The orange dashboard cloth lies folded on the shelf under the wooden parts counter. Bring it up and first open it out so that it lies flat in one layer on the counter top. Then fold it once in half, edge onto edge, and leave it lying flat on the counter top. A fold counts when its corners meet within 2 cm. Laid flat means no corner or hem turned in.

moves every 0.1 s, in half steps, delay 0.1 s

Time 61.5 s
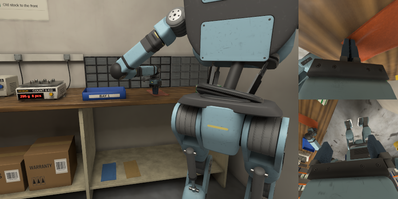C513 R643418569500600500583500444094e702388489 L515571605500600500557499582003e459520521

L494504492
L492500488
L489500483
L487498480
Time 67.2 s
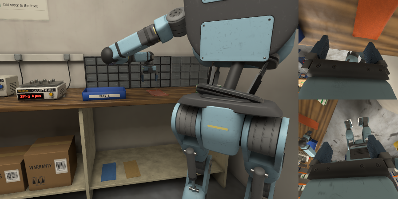C513 R643418569500600500583500445094e702388490 L503546606500600500598500520094e447498524

hold
hold
hold
hold
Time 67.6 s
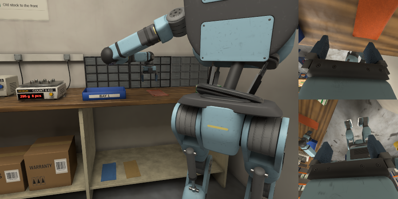C513 R643418569500600500583500445094e702388490 L503546606500600500598500520094e447498524

hold
hold
hold
hold
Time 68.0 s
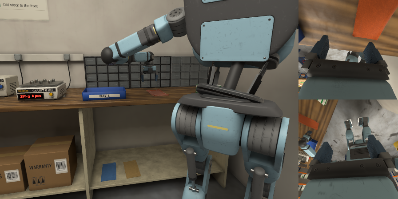C513 R643418569500600500583500445094e702388490 L503546606500600500598500520094e447498524

done
